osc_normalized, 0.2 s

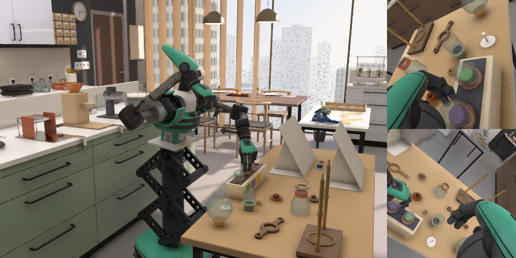R 364 -377 1177, -1 0 -100, 100 -1 -1, 64, tips 15 7 124, 24 86 126, 7 86 125, -10 41 66, -22 39 59. L 503 -234 897, 0 1 -100, -59 81 1, 40, tips 15 -18 124, 23 -72 125, 6 -73 125, -10 -43 56, -22 -41 51. Base. Camera 1040 -1907 1470, -43 88 -21, 90 44 0

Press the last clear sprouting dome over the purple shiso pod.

[0.000, 0.000, 0.000, 0.000, 0.000, 0.000, -0.33, 0.000, 0.000, 0.000, 0.000, 0.000, 0.000, 0.000, 0.000, 0.000, 0.000, 0.000, 0.000, 0.000, 0.000, 0.000, 0.001, 0.001, 0.003, 0.000, 0.000, 0.000, 0.48, 0.000, 0.000, 0.000, 0.000, 0.000, 0.000, 0.000, 0.000, 0.000, 0.000, 0.000, 0.000, 0.000, 0.000, 0.000, 0.000, 0.000, 0.000]
